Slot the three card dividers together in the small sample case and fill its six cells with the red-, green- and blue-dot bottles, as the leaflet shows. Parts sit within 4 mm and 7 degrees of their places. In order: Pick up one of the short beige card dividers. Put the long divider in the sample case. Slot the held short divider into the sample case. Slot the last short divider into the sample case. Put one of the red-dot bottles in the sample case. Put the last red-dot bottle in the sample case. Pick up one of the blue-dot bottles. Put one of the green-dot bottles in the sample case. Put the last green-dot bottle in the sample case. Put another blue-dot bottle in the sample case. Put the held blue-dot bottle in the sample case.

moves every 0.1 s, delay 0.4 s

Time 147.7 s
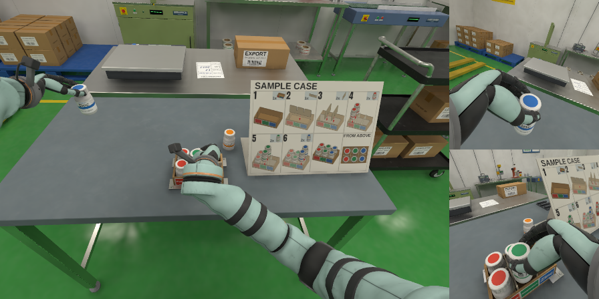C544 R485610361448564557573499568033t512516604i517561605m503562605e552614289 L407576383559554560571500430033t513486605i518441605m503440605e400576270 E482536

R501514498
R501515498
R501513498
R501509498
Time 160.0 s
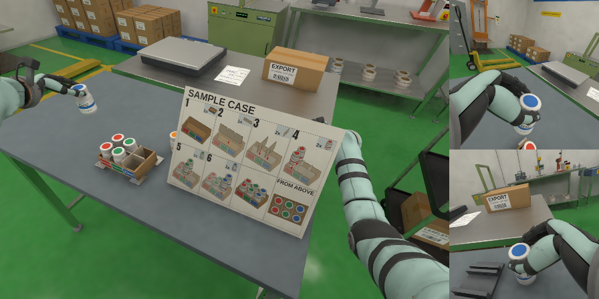C544 R577623412439555557568500574033t513515604i517560605m503562605e578603296 L406575383559555560571500430033t512486605i519441606m503439605e400576269 E482536

R526465472500485500500e529490491
R523460469500485500500
R515456469500486500500
R506453470500488500500 Lt503477494
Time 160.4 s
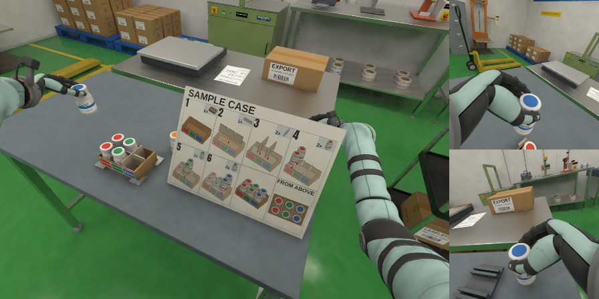C544 R582614408434556551561500579033t512515604i517560605m504562605e583602295 L407576383559555560571500430033t512486605i519441606m503439605e400576269 E482536

R497452473500489501500
R489450476500490501500
R482450478500491500500t503522494i500486496
R477452481500492500500
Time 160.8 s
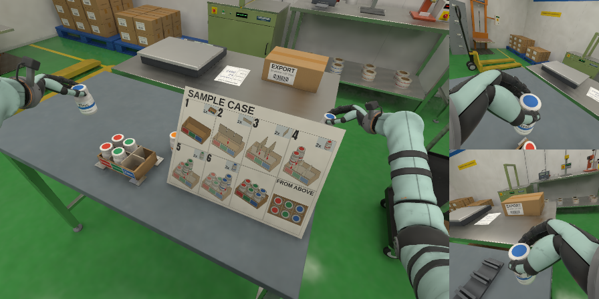C544 R589600397426556538545500589033t512515604i517560605m504562605e596598290 L406576383559555560571500430033t512486605i519441606m503439605e400576270 E482536

R473453483500494501500
R469454485500495501500e504483510
R465456487500496501500e500483513
R463458489500496500500
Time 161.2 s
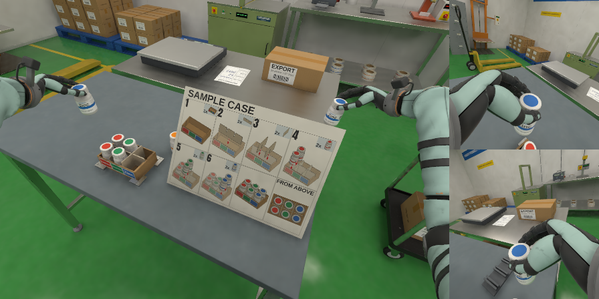C544 R585580387422556527532500595033t512515604i518560605m504562605e604592288 L406576383559555560571500430033t514485605i519440606m503440605e400576270 E482536

R461460490 Lt500477494
R460462491501498501500
R458464492e491479520
R456465493e488478522
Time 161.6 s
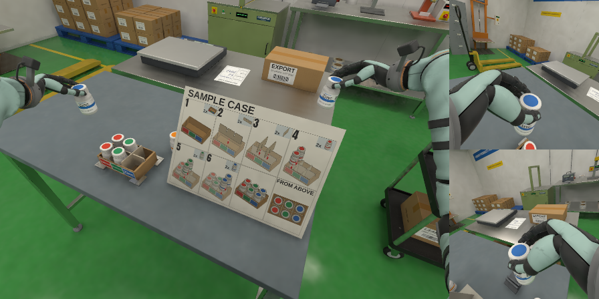C544 R572561381420556521526500597033t513515604i518560605m504562605e607584291 L406576383559555560571500430033t514485605i519440606m503440605e400576270 E482536

R454468494e485477523
R453470494e481477523
R452472495500501500500e477477524
R451474496500502501500e472480525
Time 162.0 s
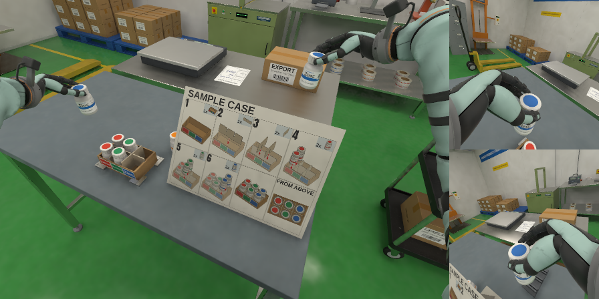C544 R554545378419556519523500597033t513515604i518560605m504562605e606574298 L406576383559555560571500430033t513485604i519440606m503439605e400576270 E482536

R449477497500502501500e467483525
R451480497501502500500
R469488497
hold
